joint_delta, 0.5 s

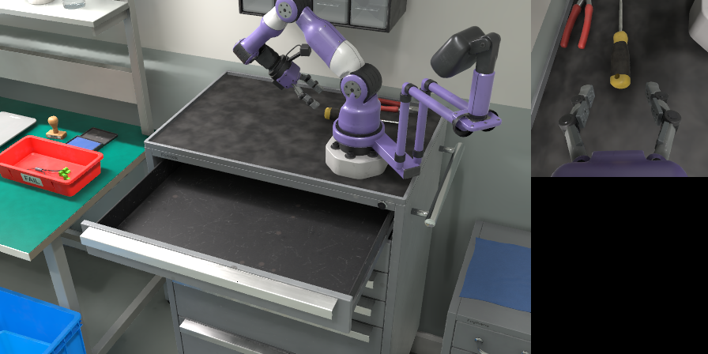R joints 56 45 97 75 67 -84, 1 -232 174, -68 34 -65, 54 84 -12, 62. Camera 638 1170 963, -27 -78 -56, -94 35 -4

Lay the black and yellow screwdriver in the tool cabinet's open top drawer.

R539481621325418665500
